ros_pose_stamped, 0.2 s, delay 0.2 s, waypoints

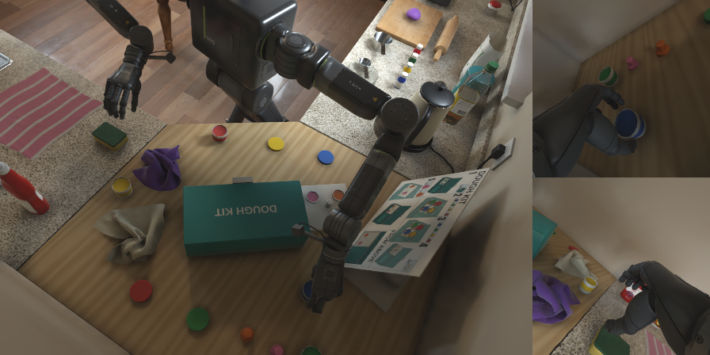R 377 -76 154, 48 28 -83, 72 42 56, 72, tips 15 3 124, 21 91 125, 4 91 125, -12 91 122, -28 92 108. L 359 665 52, 0 0 -100, -83 -55 0, 66, tips 15 -7 124, 23 -89 126, 6 -88 125, -10 -40 66, -21 -39 60. Base. Camera 696 642 988, -46 -27 -85, -67 74 12
right_pose: {position: {x: 0.3771, y: -0.0763, z: 0.1539}, orientation: {x: 0.476, y: 0.830, z: 0.253, w: 0.143}}
right_gripper: {position: 0.0725}
right_thumb: {thumb_x: 0.0145, thumb_y: 0.0033, thumb_z: 0.1243}
right_index: {index_x: 0.0211, index_y: 0.0908, index_z: 0.1254}
right_middle: {middle_x: 0.0037, middle_y: 0.0908, middle_z: 0.1249}
right_ring: {ring_x: -0.0125, ring_y: 0.0913, ring_z: 0.1219}
right_little: {little_x: -0.0277, little_y: 0.0923, little_z: 0.1081}
left_pose: {position: {x: 0.3586, y: 0.6648, z: 0.0525}, orientation: {x: 0.881, y: -0.472, z: -0.001, w: 0.000}}
left_gripper: {position: 0.0661}
left_thumb: {thumb_x: 0.0150, thumb_y: -0.0074, thumb_z: 0.1244}
left_index: {index_x: 0.0234, index_y: -0.0885, index_z: 0.1257}
left_middle: {middle_x: 0.0061, middle_y: -0.0884, middle_z: 0.1252}
left_ring: {ring_x: -0.0098, ring_y: -0.0402, ring_z: 0.0661}
left_little: {little_x: -0.0214, little_y: -0.0391, little_z: 0.0596}
base: {forward: 0.0000, left: 0.0000, turn_left: 0.000}

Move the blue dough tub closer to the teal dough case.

right_pose: {position: {x: 0.3775, y: -0.0766, z: 0.1537}, orientation: {x: 0.476, y: 0.830, z: 0.254, w: 0.143}}
right_gripper: {position: 0.0726}
right_thumb: {thumb_x: 0.0146, thumb_y: 0.0030, thumb_z: 0.1243}
right_index: {index_x: 0.0211, index_y: 0.0910, index_z: 0.1254}
right_middle: {middle_x: 0.0037, middle_y: 0.0910, middle_z: 0.1250}
right_ring: {ring_x: -0.0124, ring_y: 0.0915, ring_z: 0.1218}
right_little: {little_x: -0.0276, little_y: 0.0926, little_z: 0.1083}
left_pose: {position: {x: 0.3579, y: 0.6645, z: 0.0355}, orientation: {x: 0.881, y: -0.472, z: 0.000, w: 0.000}}
left_gripper: {position: 0.0650}
left_thumb: {thumb_x: 0.0150, thumb_y: -0.0064, thumb_z: 0.1244}
left_index: {index_x: 0.0233, index_y: -0.0875, index_z: 0.1257}
left_middle: {middle_x: 0.0061, middle_y: -0.0874, middle_z: 0.1252}
left_ring: {ring_x: -0.0098, ring_y: -0.0402, ring_z: 0.0665}
left_little: {little_x: -0.0212, little_y: -0.0391, little_z: 0.0600}
